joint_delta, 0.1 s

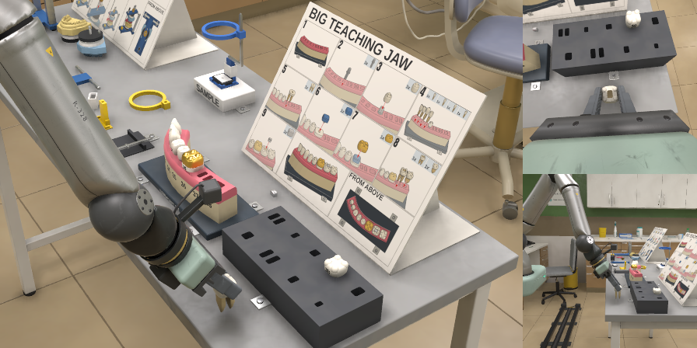R joints 2 30 -28 127 -66 -28 -129, 532 -180 57, 60 -3 -80, -4 -100 1, 30. Torso joints 535. Camera 112 -910 809, 46 69 -56, 83 -55 0

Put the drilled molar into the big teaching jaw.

R508467510497432519552488
